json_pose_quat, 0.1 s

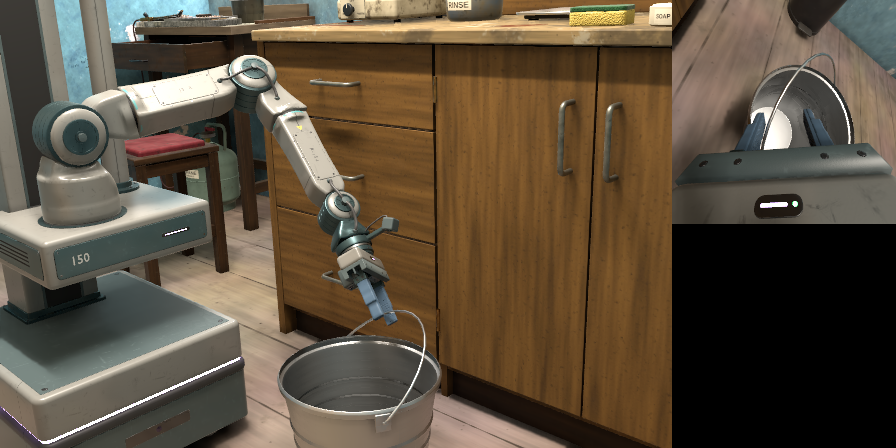R 556 307 317, 70 -22 -68, 24 -82 52, 52. Camera 1430 -616 879, -70 65 -29, 69 72 -5
{"arm": {"position": [0.556, 0.307, 0.317], "rotation": [0.210, 0.889, 0.218, 0.343], "gripper": 0.052}}

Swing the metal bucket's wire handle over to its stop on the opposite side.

{"arm": {"rotation": [0.209, 0.890, 0.217, 0.343], "gripper": 0.051}}
